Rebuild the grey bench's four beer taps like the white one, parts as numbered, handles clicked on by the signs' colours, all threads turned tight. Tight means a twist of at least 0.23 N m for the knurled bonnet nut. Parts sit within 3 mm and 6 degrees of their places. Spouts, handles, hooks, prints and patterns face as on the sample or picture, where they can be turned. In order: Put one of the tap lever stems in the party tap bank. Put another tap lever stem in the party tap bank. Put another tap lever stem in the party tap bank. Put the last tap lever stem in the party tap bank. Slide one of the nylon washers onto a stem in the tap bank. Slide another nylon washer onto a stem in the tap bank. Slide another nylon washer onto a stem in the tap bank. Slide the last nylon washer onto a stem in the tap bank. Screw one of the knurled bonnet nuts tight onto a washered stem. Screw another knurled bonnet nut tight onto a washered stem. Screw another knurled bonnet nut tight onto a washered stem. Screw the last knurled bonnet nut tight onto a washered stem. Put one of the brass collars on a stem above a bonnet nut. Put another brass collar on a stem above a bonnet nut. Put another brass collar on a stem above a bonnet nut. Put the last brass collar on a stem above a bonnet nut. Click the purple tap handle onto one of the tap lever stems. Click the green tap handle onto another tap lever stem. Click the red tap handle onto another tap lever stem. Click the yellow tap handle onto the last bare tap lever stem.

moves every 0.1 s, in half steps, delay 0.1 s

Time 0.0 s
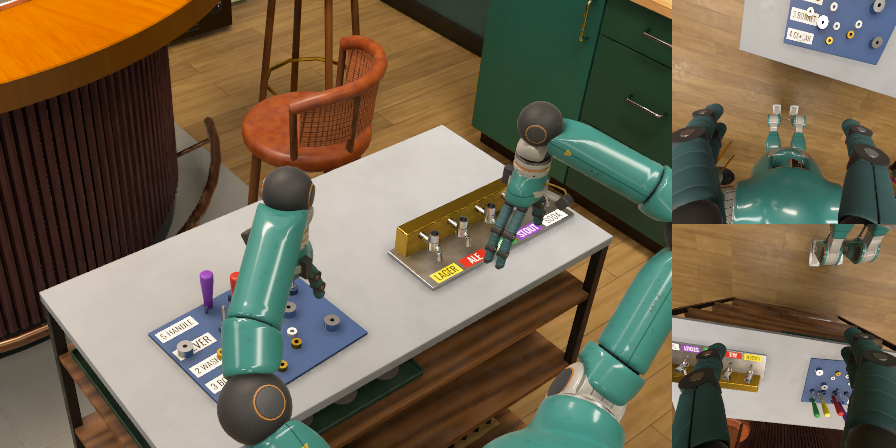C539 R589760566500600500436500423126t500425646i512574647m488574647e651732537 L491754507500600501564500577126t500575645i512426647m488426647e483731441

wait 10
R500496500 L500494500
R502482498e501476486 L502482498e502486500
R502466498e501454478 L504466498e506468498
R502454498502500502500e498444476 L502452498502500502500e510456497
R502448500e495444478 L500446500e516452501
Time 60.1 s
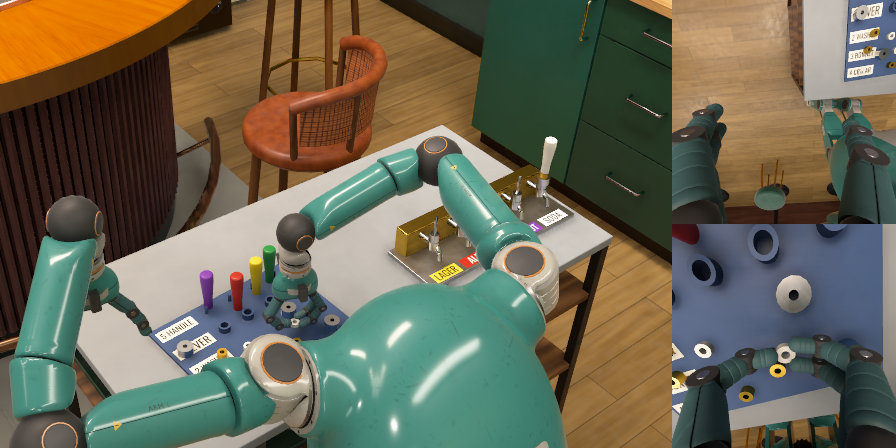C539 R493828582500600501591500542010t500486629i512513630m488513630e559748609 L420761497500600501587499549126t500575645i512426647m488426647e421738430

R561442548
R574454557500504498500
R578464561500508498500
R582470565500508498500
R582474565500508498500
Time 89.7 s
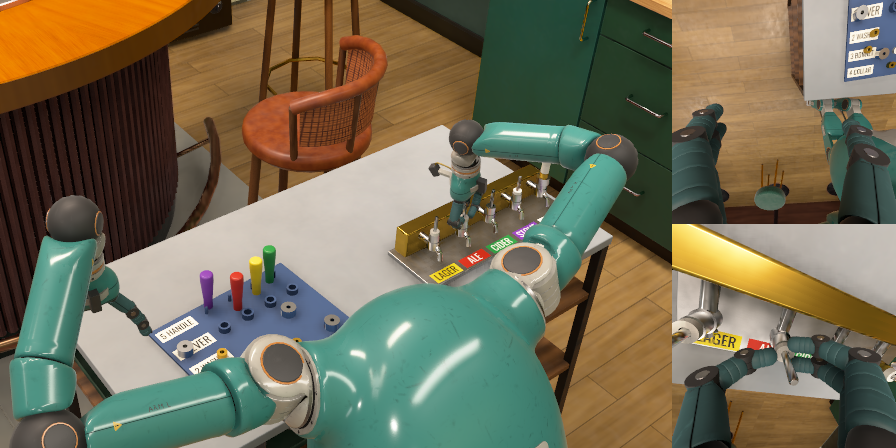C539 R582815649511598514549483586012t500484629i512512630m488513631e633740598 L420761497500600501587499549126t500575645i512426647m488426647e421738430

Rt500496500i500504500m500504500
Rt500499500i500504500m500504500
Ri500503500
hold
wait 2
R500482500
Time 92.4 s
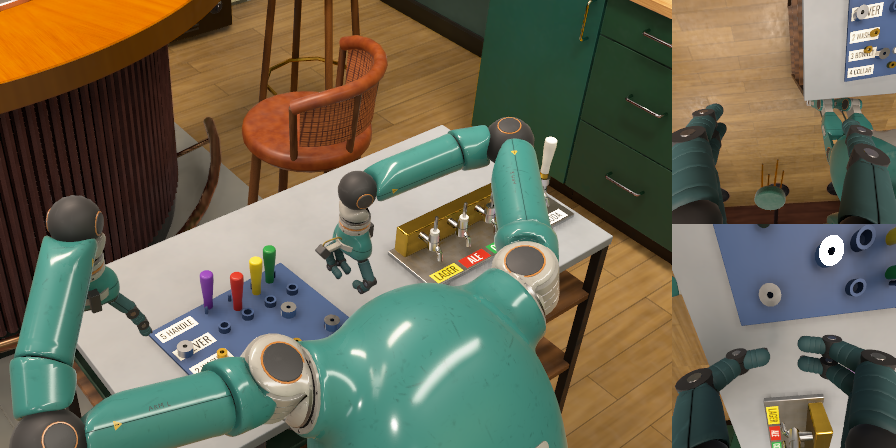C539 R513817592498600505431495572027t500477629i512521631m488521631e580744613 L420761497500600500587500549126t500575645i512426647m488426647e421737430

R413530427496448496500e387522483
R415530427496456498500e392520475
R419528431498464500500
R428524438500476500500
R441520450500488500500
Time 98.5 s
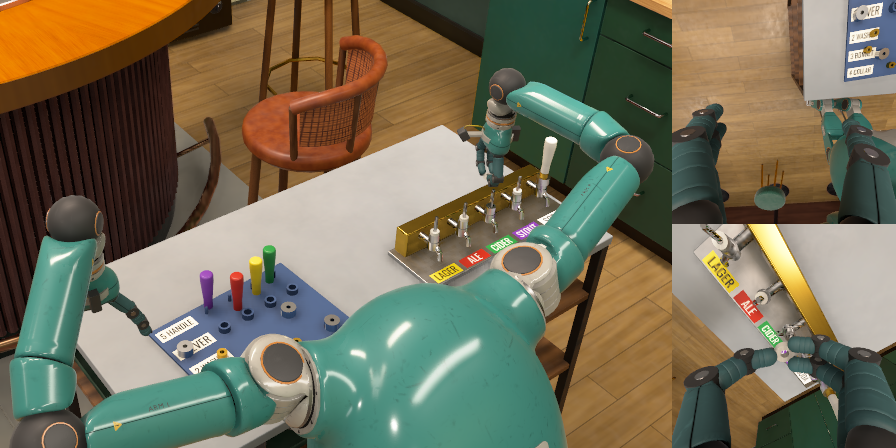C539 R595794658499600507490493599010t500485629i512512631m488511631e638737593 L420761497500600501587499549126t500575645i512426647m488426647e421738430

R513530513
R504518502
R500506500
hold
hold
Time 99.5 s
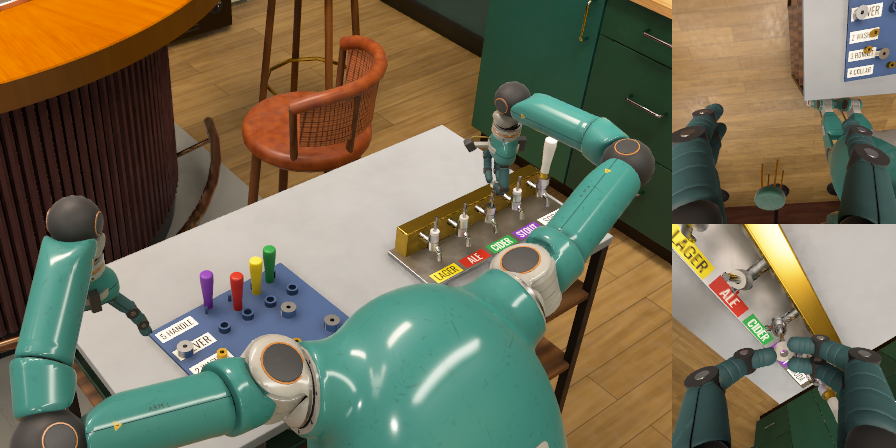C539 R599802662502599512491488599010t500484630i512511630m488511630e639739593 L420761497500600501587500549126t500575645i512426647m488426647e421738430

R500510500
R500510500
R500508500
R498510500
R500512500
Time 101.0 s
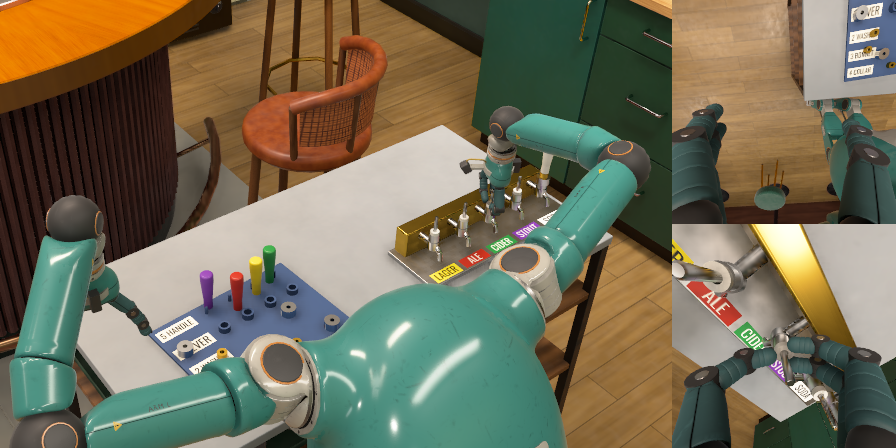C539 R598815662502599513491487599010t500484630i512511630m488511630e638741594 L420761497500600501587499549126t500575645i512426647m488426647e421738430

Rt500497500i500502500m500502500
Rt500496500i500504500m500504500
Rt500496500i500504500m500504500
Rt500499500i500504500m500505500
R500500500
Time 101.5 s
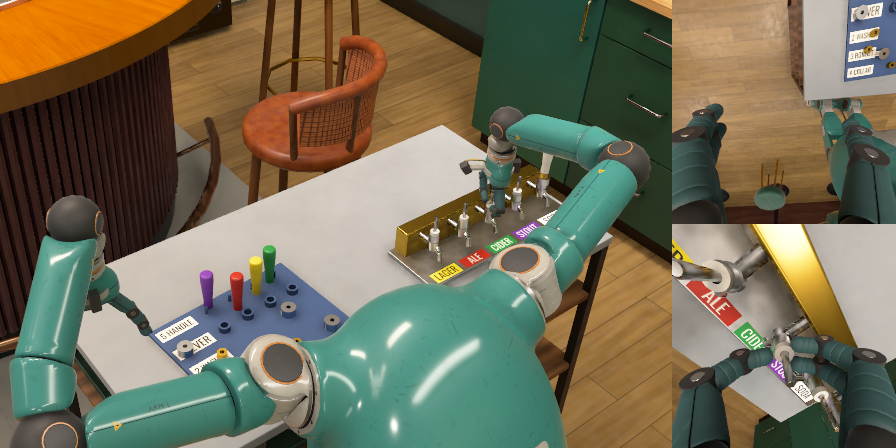C539 R599816662502599513490488599018t500480630i512515630m488515630e638741594 L420761497500600501587500549126t500575645i512426647m488426647e421738430

Ri500502500
hold
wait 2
R500482500
R500460500t500496500i500504500m500504500
R500434498t500491500i500510500m500510500
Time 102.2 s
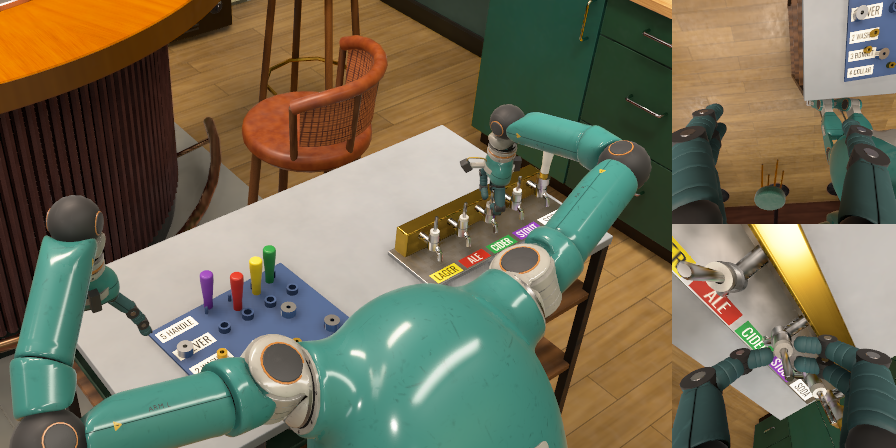C539 R598812662502599513490488599021t500480630i512518630m488518630e639740594 L420761497500600501587500549126t500575645i512426647m488426647e421738430

R494420494t500491500
R477428477
R455446461498500500500
R436470444
R424492433498498500500
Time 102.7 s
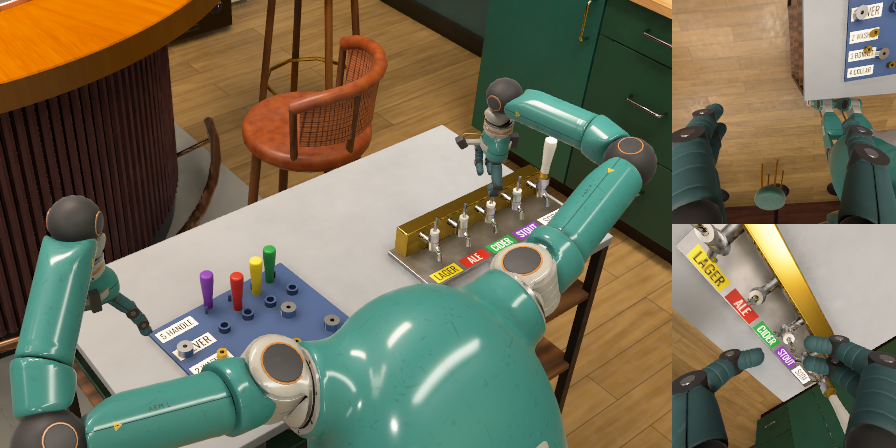C539 R591796656501599512491488599039t500471629i512527631m488527631e639737592 L420761497500600501587500549126t500575645i512426647m488426647e421738430

R419506429496498500500
R419510429494498500500e477490515
R419514429494498500500e471490520
R419512431496498500500e469500524
R419516429496498500500e464506528
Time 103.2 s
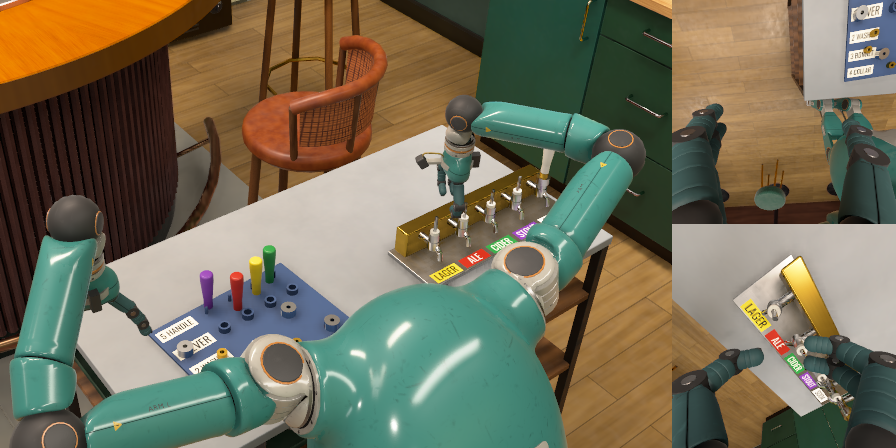C539 R567798635502600509489491599039t500471629i512527631m488527631e633736597 L420761497500600501587500549126t500575645i512426647m488426647e421738430

R421514429496496502500e456502529
R419512429496496502500e452498529
R419512431494498500500e442496532
R419514431494498500500
R419514429
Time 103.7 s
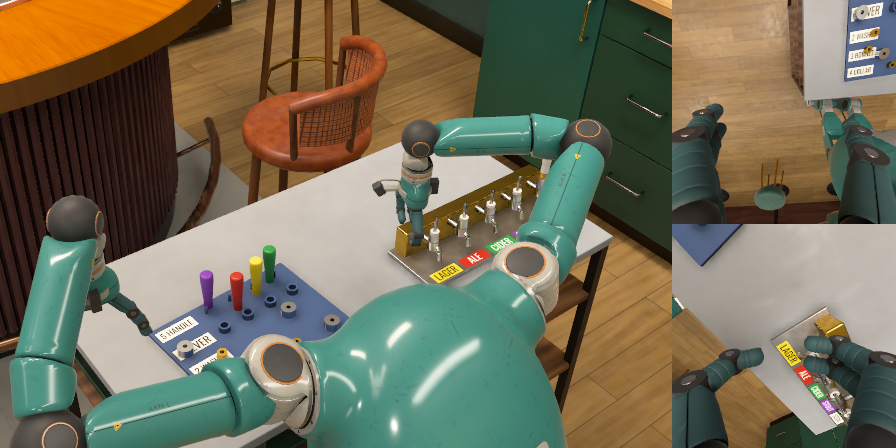C539 R544802615501600506486494599039t500471630i512527631m488527631e618736605 L420761497500600501587500549126t500575645i512426647m488426647e421738430

R419514429496498500500
R419514429496496500500
R421520431496498502500e411506520
R423526431496498502500e407508514
R428538436496498500500e409520512
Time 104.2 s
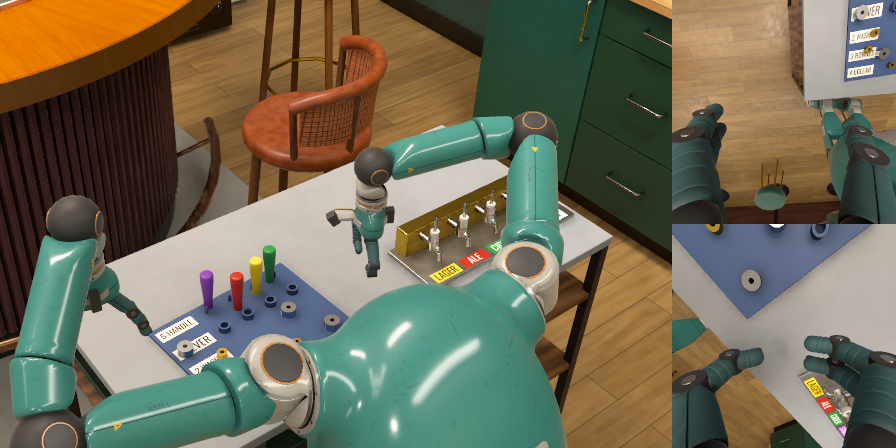C539 R524806598501600503484497599039t500471630i512527631m488527631e599737611 L420761497500600500587500549126t500575645i512426647m488426647e421738430

R432552442496498500500e412528508
R449564455e430534504
R466566472e452536503
R485556487e476532504
R496536494
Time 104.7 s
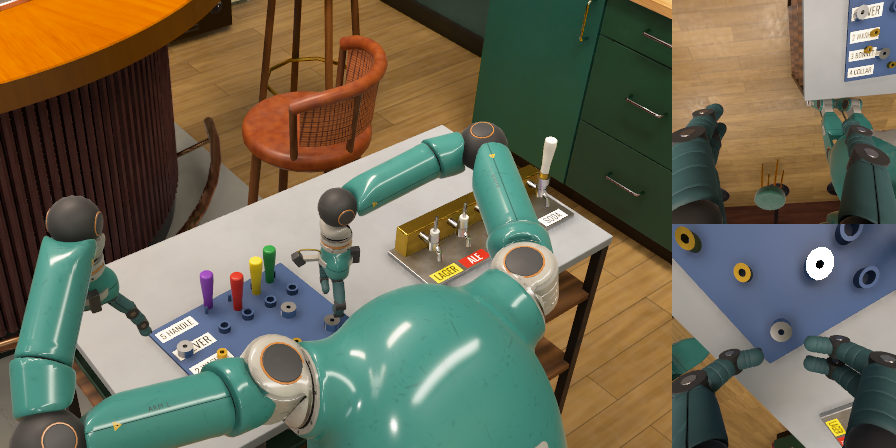C539 R510821586501600501483499599039t500471630i512527631m488527631e577745613 L420761497500600500587500549126t500575645i512426647m488426647e421738430

R498518498
R500506500
hold
hold
R500508500498500500500
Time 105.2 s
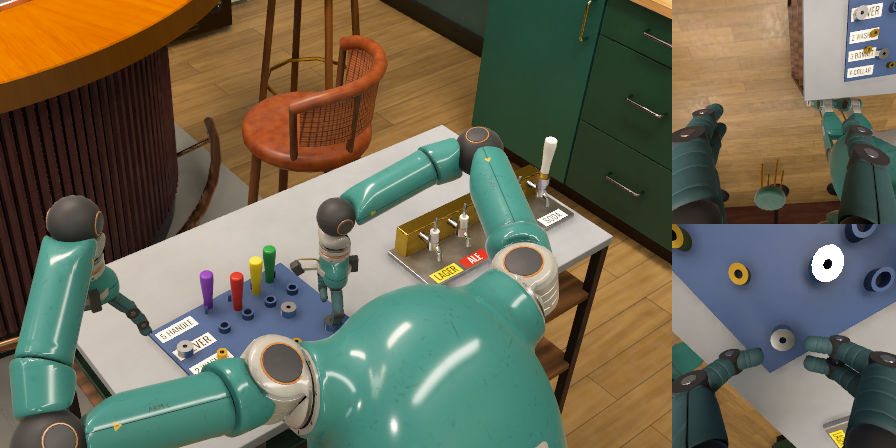C539 R510825586500600502483499599039t500471630i512527631m488527631e576748614 L420761497500600501587500549126t500575645i512426647m488426647e421738430

R500518500
R502530500
R502536500
R500534500
R500528500t500506500i500496500m500496500
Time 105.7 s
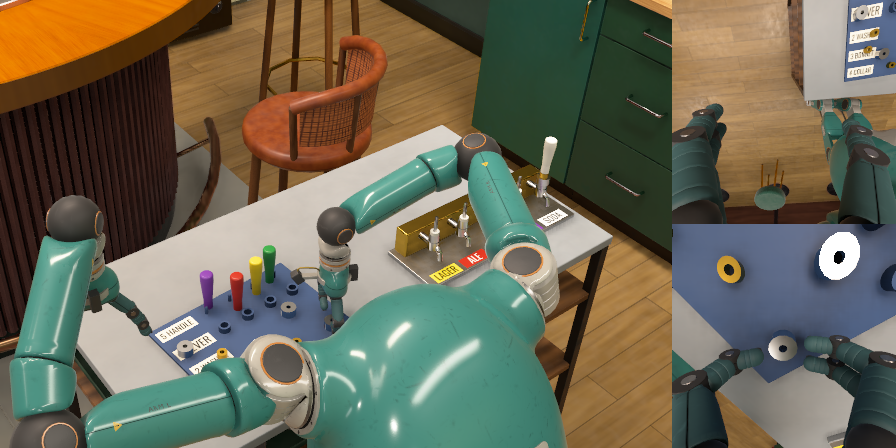C539 R510832586501600501483499599039t500471630i512527631m488527631e576751614 L420761497500600501587500549126t500575645i512426647m488426647e421738430

R500520498t500507500i500495500m500495500
R500510500i500495500m500495500
R500504500i500495500m500495500
Ri500495500m500495500
Rt500501500i500495500m500495500
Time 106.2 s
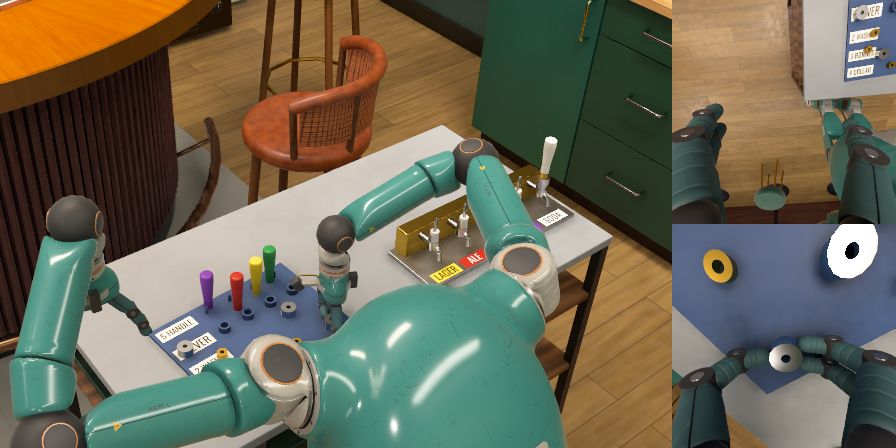C539 R510835586501600501483499599026t500478630i512521631m488521631e575754614 L420761497500600501587500549126t500575645i512426647m488426647e421738430

Rt500498500i500499500m500499500
Rt500502498i500498499m500498499
Rt500506496i500496497m500496497
Rt500509496i500494497m500494497
Rm500494497
R500498500t500509497i500492497m500492497
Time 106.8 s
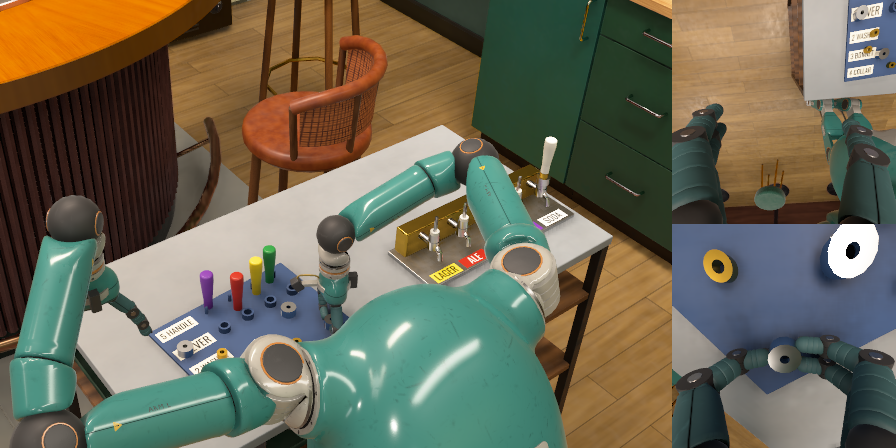C539 R510836586501600501483499599024t500478628i512519630m488519630e575754614 L420761497500600501587500549126t500575645i512426647m488426647e421738430

R500488500
R502474502
R508456507
R517442515500498500500
R536436532e558454500
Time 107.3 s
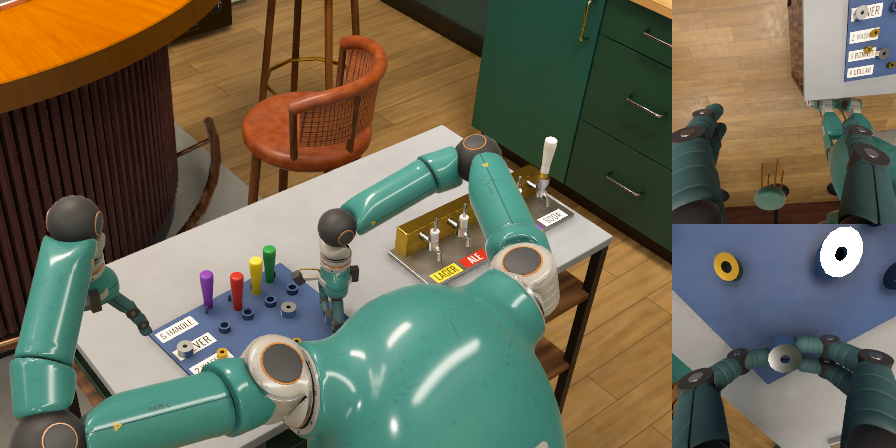C539 R511830586501600501483499599024t500479629i512519630m488519630e577751614 L420761497500600501587499549126t500575645i512426647m488426647e421738430

R555438551500498500500e580454497
R568446560500496500500
R574456565500496500500
R576464567500496498500
R577466569502494498500
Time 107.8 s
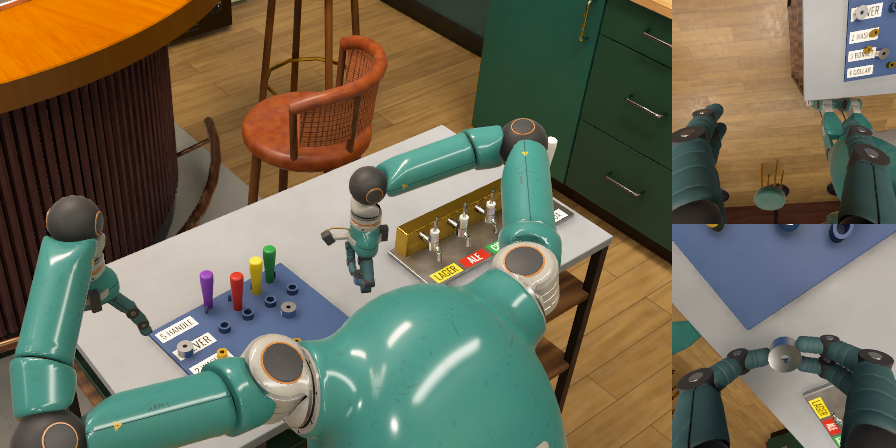C539 R528814601500600501480499598024t500479629i512519630m488519630e603741611 L420761497500600501587499549126t500575645i512426647m488426647e421738430

R576466567502494500500
R576466567500496500500e576484469
R576466567500496498500e566480468
R577466569502494498500
R577466569502494500500
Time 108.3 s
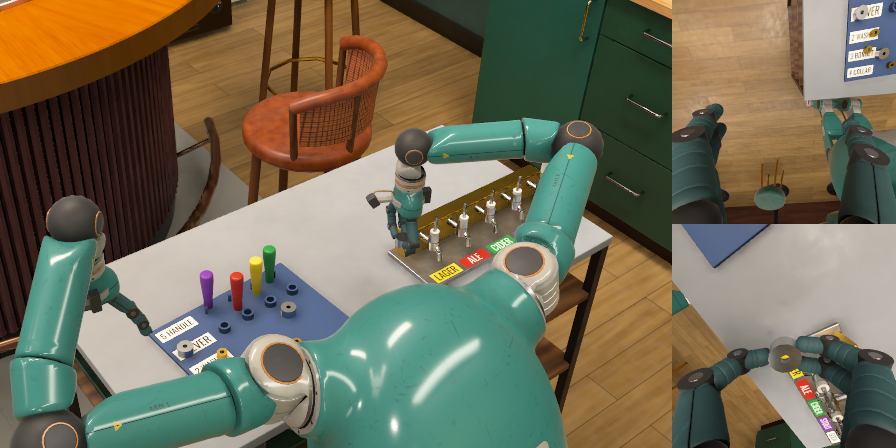C539 R548805618500600501476499597024t500479629i512519630m488519630e621737605 L420761497500600501587499549126t500575645i512426647m488426647e421738430

R576466567502496500500
R574466567502496498500
R575466569502494498500
R577466569502494500500
R576466567502494500500
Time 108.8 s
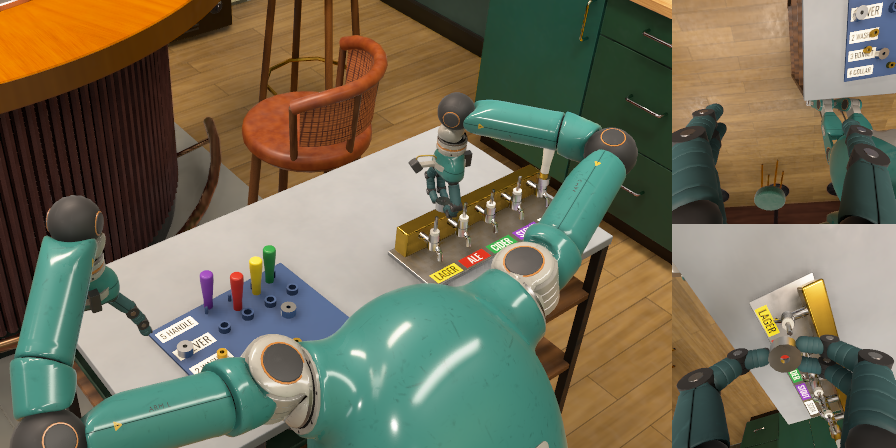C539 R571795638500600502470498595024t500479629i512519630m488519630e634736596 L420761497500600501587499549126t500575645i512426647m488426647e421738430

R576468567
R577474569502496498500
R579488569502496498500
R574506565500496498500e496502502
R557530552502496500500e494504506
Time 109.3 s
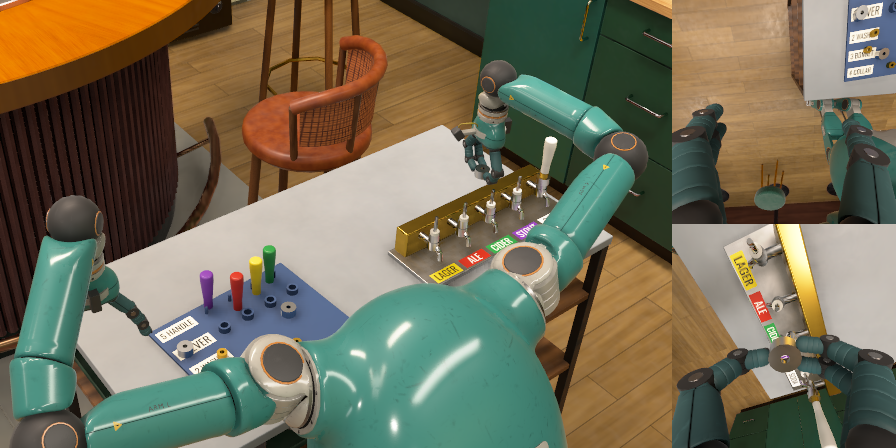C539 R593789657500600502467498594024t500479629i512519630m488519630e635736595 L420761497500600501587499549126t500575645i512426647m488426647e421738430

R538546536502498500500
R519548519
R506536508
R500520500
hold
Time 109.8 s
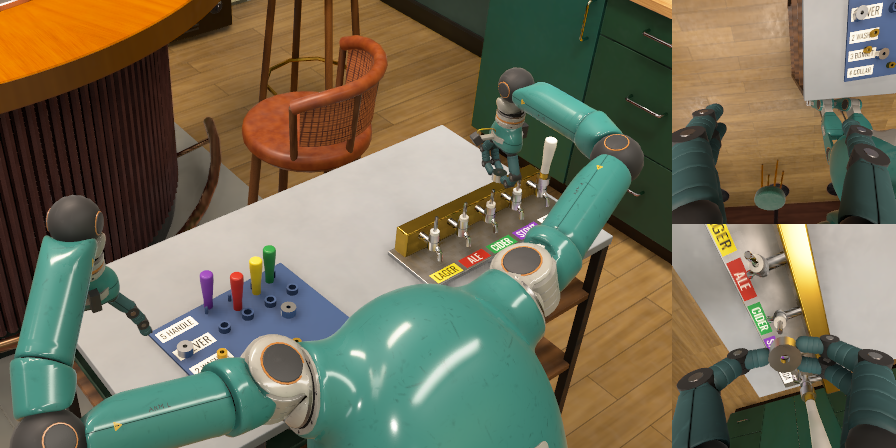C539 R601799664500600502465498594024t500479629i512519630m488519630e635739596 L420761497500600501587500549126t500575645i512426647m488426647e421738430

hold
hold
R494502496
R487506491
R489510491502500500500
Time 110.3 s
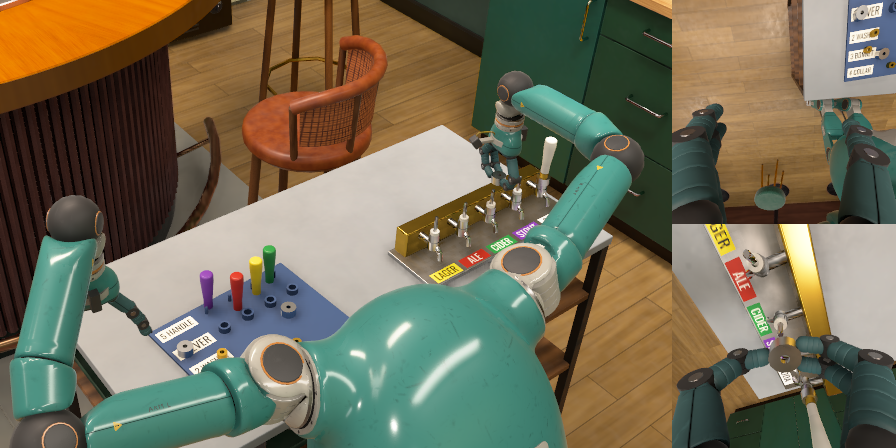C539 R600800663501600503465498594024t500479629i512519630m488519630e635739596 L420761497500600501587500549126t500575645i512426647m488426647e421738430

R494510492
R498512496
R498514500
R498514500
R500514500
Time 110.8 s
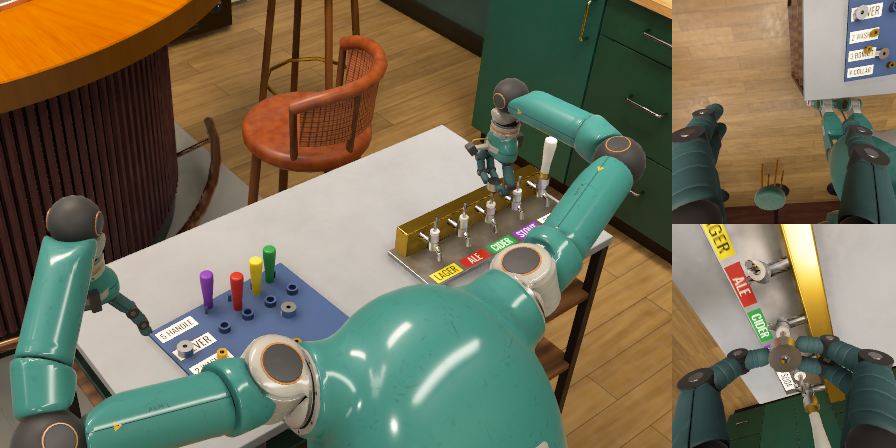C539 R598803662501600504465497594024t500479629i512519630m488519630e636739596 L420761497500600501587500549126t500575645i512426647m488426647e421738430

R500520500t500508498i500491496m500491496
R500526500
R500530500
R500532500
R500532500
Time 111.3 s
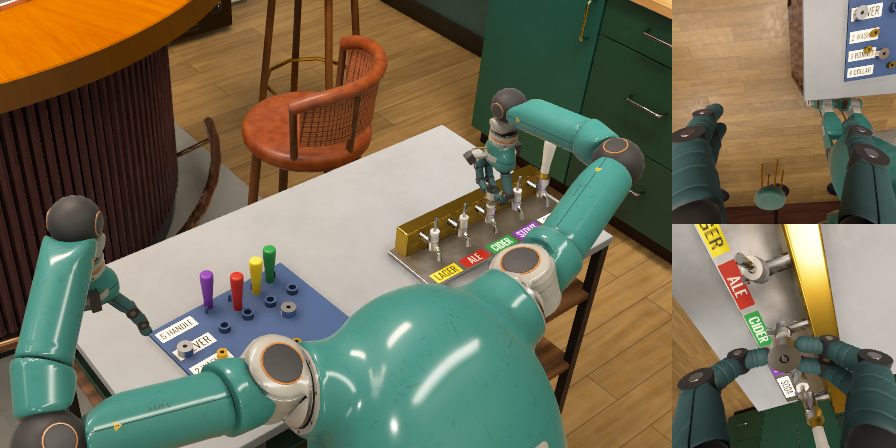C539 R598809662501600504465497594024t500478630i512519630m488519630e636741596 L420761497500600501587500549126t500575645i512426647m488426647e421738430

R500526500
R500518500
R500512500
hold
hold
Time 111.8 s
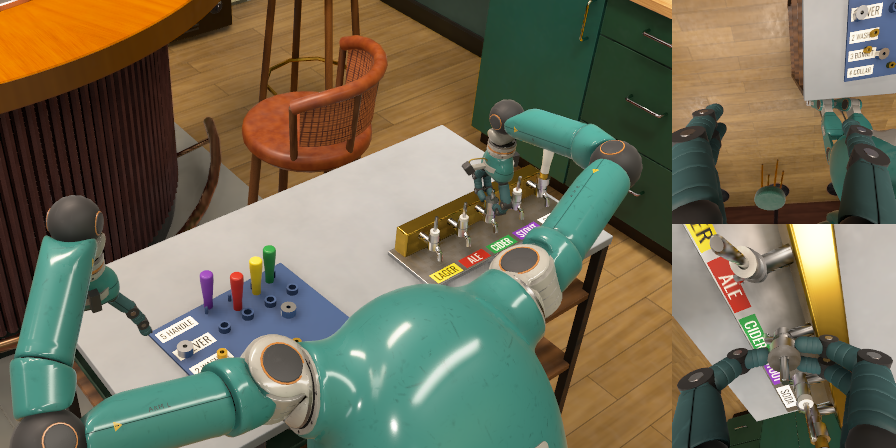C539 R598815662501600504465497594024t500478630i512518630m488519631e635742597 L420761496500600501587499549126t500575645i512426647m488426647e421738430

hold
R500504500500514500500
R500504500500536502500
R500504500498568502500t500507497i500493497m500492496
R500504500498596504500e496496502
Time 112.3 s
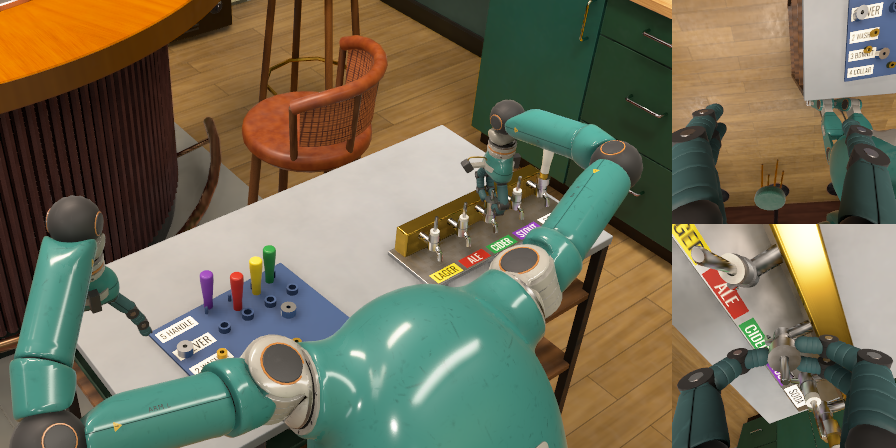C539 R598815662500600504492496600024t500478630i512518630m488519631e635742597 L420761496500600501587499549126t500575645i512426647m488426647e421738430

R500504498500608504500i500494497m500493496
R500504498500610504500m500493497
R500504498498610504500
R498502498498612504500
R498502498498612504500e494492502
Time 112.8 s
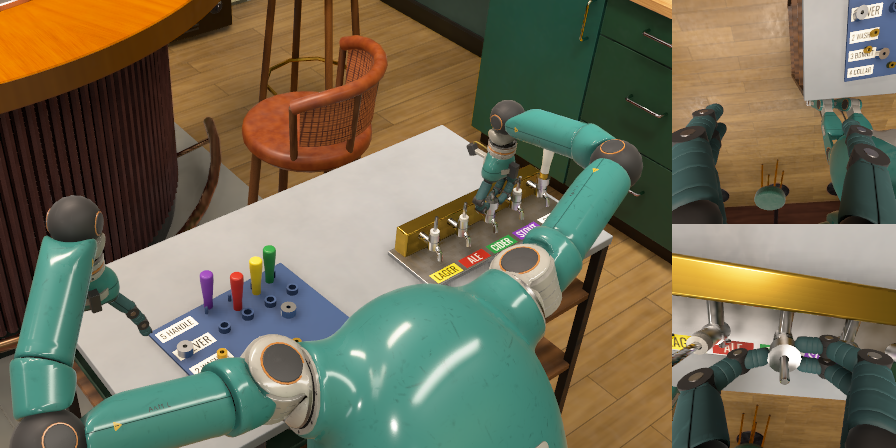C539 R598815662500600504574497567024t500478630i512518630m488519630e635742597 L420761497500600501587500549126t500575645i512426647m488426647e421738430

R498504498498610504500
R498504498498610504500
R498502498498612504500
R498502498500612504500
R498504498500610504500
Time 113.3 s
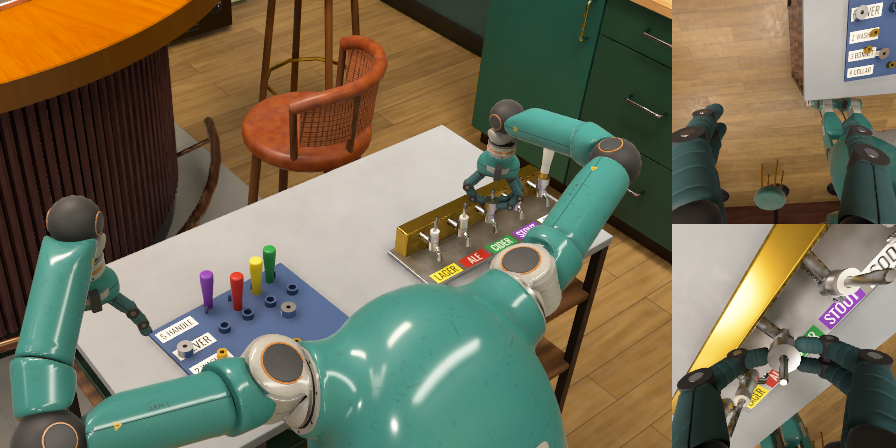C539 R599815662501600503596500470024t500478630i512519630m488519630e635741597 L420761497500600501587500549126t500575645i512426647m488426647e421738430

R498502498500610506500
R498502498500612506500
R496502498500612506500
R496502498500610506500e496494500
R496502498500610506500
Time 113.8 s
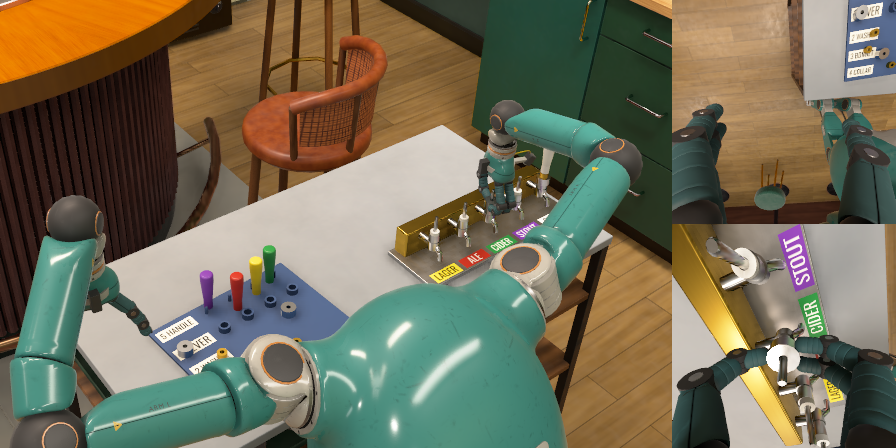C539 R599815662501600504524503403024t500478630i512518629m488519630e635741597 L420761497500600501587500549126t500575645i512426647m488426647e421738430

R496502500500612504500
R496502500498612504500
R496502500500610504500t500508496i500495499m500494498
R498502500500610504500
R498502500500612504500e498496500
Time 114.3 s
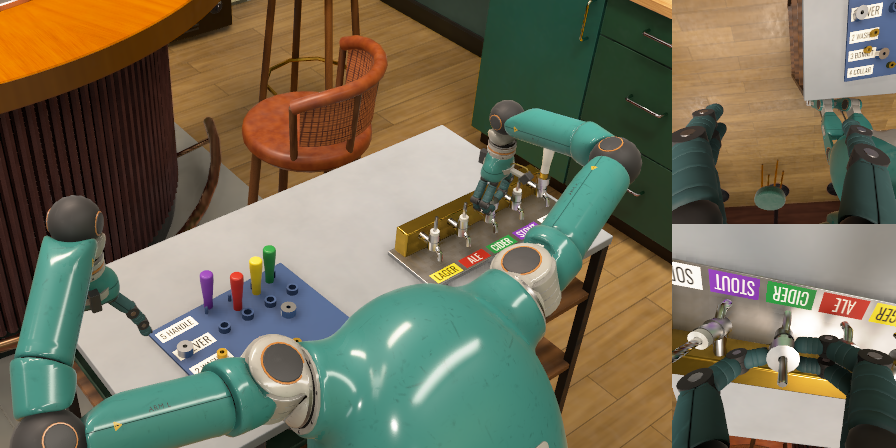C539 R599815662501600503422502437024t500477630i512518629m488519630e635740597 L420761496500600501587500549126t500575645i512426647m488426647e421738430

R498502500500612504500
R498502500500610504500
R498502500500610504500
R498502500500608504500
R498502500500592502500e496494500
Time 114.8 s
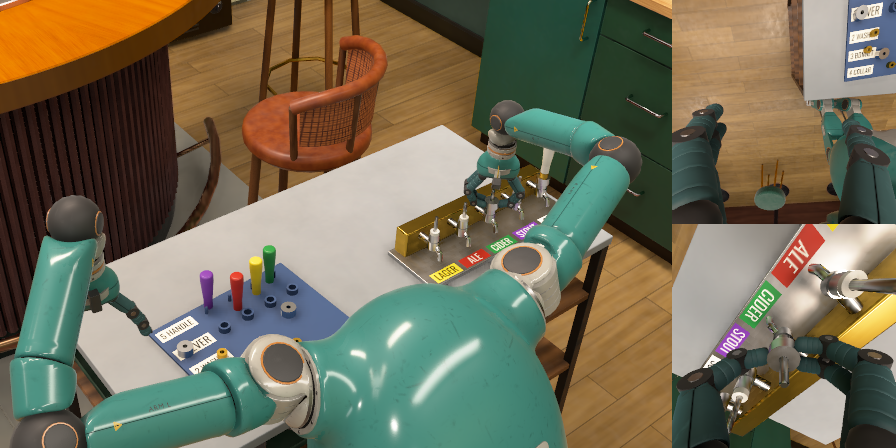C539 R598815662500600504403499525024t500478630i512518630m488519630e635740597 L420761496500600501587500549126t500575645i512426647m488426647e421738430

R498500500500570502500
R498500500500540502500
hold
hold
hold
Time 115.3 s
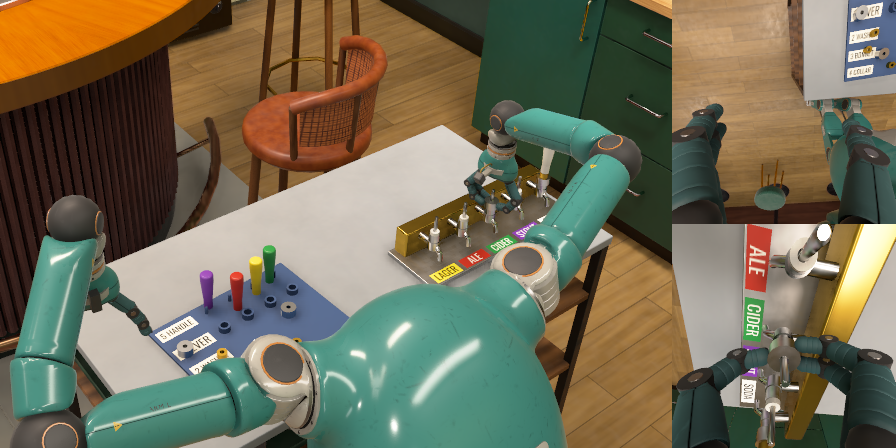C539 R598815662500600504423498564024t500478629i512518630m488519631e634739597 L420761497500600501587500549126t500575645i512426647m488426647e421738430

Rt500504498i500497499m500497498
R500502500t500501500i500499500m500499500
R500502500500498500500t500498500i500502500m500502500
R500502500498494498500t500497500i500503500m500503500
R500500502496482498500t500496500i500505500m500504500
R500498506494466498500t500496500m500504500
R502500504496436498500
R500500502498406498500t500499500i500502500m500502500
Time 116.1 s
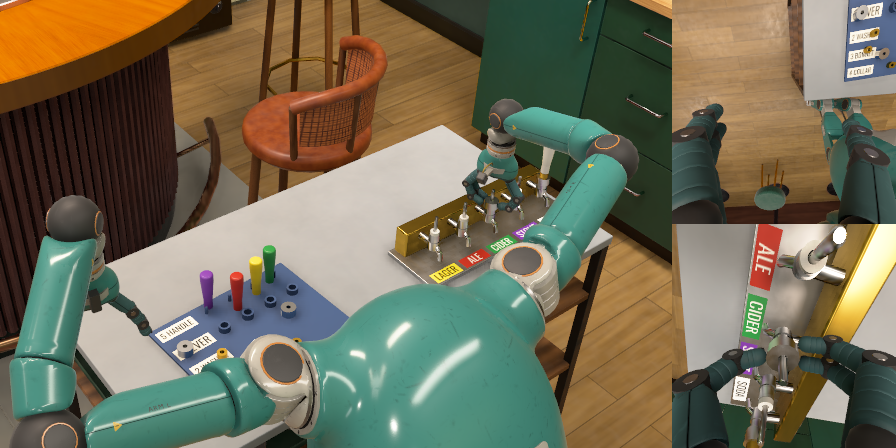C539 R598815662501600501415500552032t500474630i512522630m488523631e633740598 L420761497500600501587500549126t500575645i512426647m488426647e421738430

R500498500500392498500t500501500
R500500500500392500500e500500500
R500500500500392500500
R500500500500390500500
R500502500500390498500
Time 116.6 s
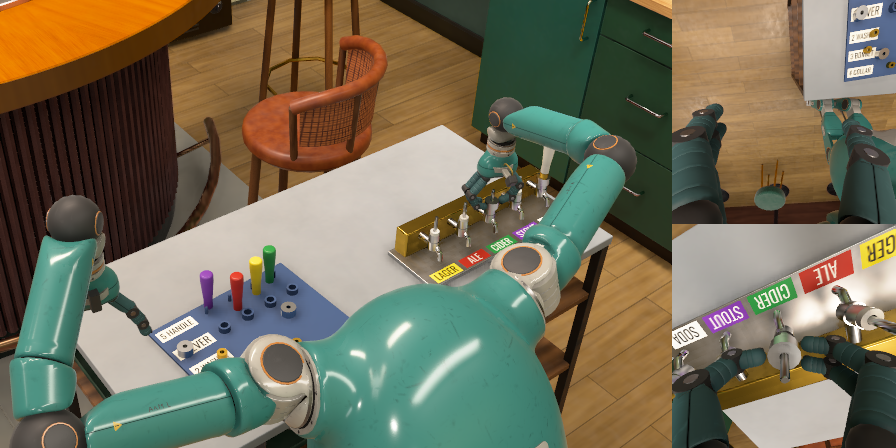C539 R598815662501600500413501450034t500473630i512524630m488525631e633741598 L420761497500600501587499549126t500575645i512426647m488426647e421738430

R502500500500392498500
R500500500500392500500e498496500
R500500500500390500500
R500498500500390500500
R500500500500392500500
